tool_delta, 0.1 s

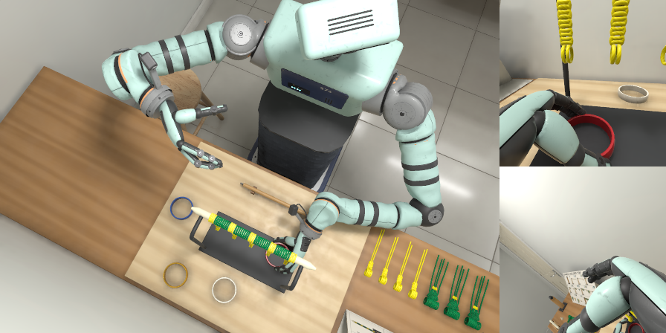R -55 585 243, 99 8 -8, -9 16 -98, 81, tips 13 -10 103, 18 89 104, 3 90 105. L 79 1058 67, -70 71 -10, -7 7 100, 65, tips 13 0 105, 17 -77 106, 3 -79 105. Base. Camera 1895, 0 95 30, 100 0 0

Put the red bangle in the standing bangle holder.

R500500500 L496501505500500500485t501489501i500507500m500504500 B500500500
